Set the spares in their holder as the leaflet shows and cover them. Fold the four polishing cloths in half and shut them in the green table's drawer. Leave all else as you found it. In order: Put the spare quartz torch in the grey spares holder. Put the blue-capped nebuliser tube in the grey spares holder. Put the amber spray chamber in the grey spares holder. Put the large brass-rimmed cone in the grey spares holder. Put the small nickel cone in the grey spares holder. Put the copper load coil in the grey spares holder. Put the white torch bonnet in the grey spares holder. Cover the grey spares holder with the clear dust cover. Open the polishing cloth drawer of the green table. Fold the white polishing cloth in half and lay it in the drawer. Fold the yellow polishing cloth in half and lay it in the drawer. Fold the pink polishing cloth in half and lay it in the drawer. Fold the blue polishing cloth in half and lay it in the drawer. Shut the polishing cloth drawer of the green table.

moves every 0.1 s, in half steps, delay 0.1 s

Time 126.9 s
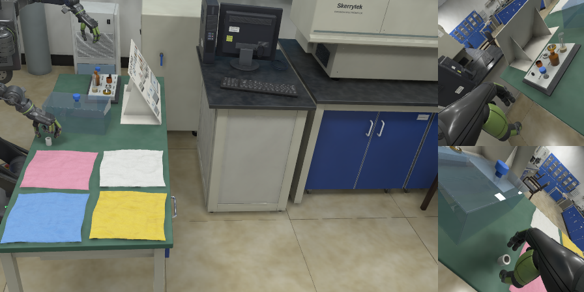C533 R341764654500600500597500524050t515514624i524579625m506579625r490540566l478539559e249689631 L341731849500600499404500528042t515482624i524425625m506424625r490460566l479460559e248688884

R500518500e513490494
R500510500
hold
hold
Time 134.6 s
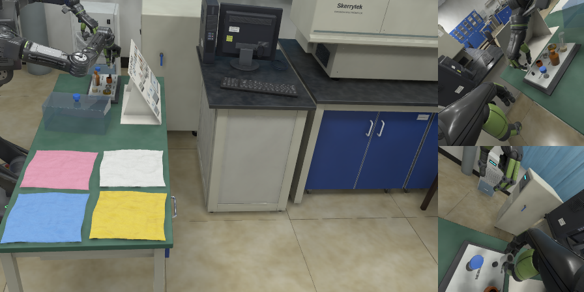C533 R375746812499600499515501599014t515531624i524559626m506561625r490543556l478542551e361709714 L341731849499600499404500528042t515482624i524425625m506424625r490460566l479460559e248687884

R499530497t500510497m500495498
R499516497
Ri499496499
hold
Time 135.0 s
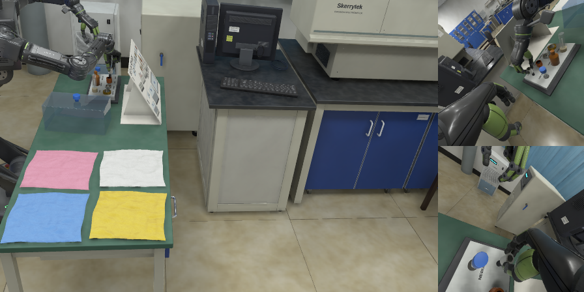C533 R375752812500600500515500599014t515530624i524559625m506561625r490543556l478542551e360713714 L341731849500600499404500528042t515482624i524425625m506424625r490460566l479460559e248687884

hold
hold
hold
R499496495
R497496494
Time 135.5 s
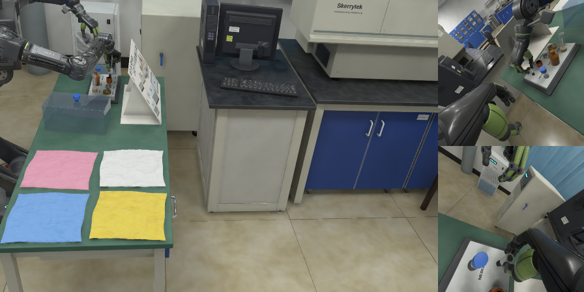C533 R375752812500600500515500599015t515530624i524559626m506561625r490543556l478542551e360713714 L341731849499600499404500528042t515482624i524425625m506424625r490460566l479460559e248687884

hold
R498498496
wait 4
R498500496
R499502495
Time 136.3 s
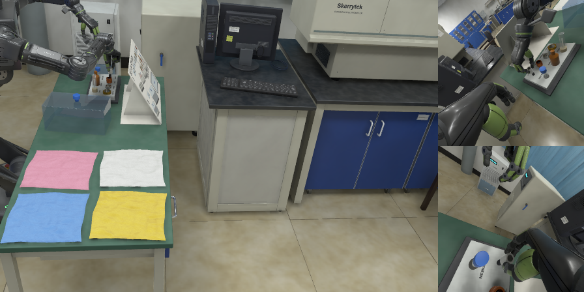C533 R375752811500600500515500599015t515530624i524559626m506561625r490543556l478542551e360713713 L341731849499600499404500528042t515482624i524425625m506424625r490460566l479460559e248687884

R499504495e501496498
R498506496
R498506499
R498506499
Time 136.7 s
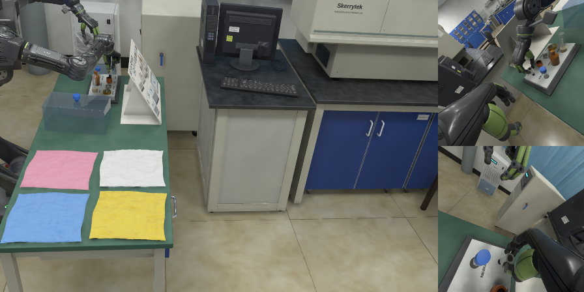C533 R375753811500600500516500599015t515530624i524559626m506561625r490543556l478542551e360712713 L341731849500600499404500528042t515482624i524425625m506424625r490460566l479460559e248687884

R498506499
R499506497
R499506497
R499506497
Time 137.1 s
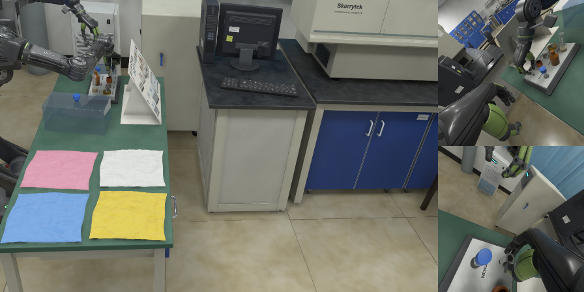C533 R375755811500600500515500599015t515530624i524559626m506561625r490543556l478542551e360713713 L341731849499600499404500528042t515482624i524425625m506424625r490460566l479460559e248687884

R498506496
R498506496
R499506497
R499506497
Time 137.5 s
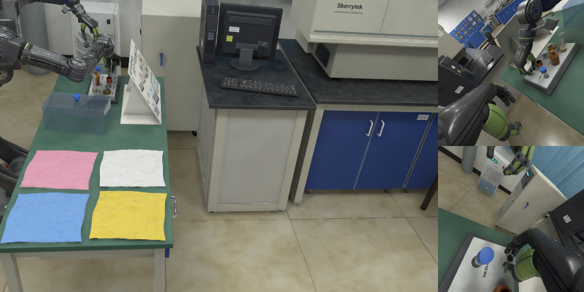C533 R375757811500600500515500599015t515530624i524559626m506561625r490543556l478542551e359714713 L341731849499600499404500528042t515482624i524425625m506424625r490460566l479460559e248687884

R498506499
R499506497
R499508497t501511497i499494498
R499498497t501512497m500494498
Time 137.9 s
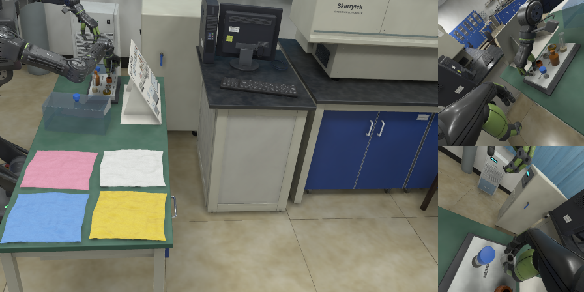C533 R375758811500600500515500599014t515530624i524559626m506561625r490543556l478542551e359715713 L341731849500600499404500528042t515482624i524425625m506424625r490460566l479460559e248687884

hold
hold
hold
hold
hold
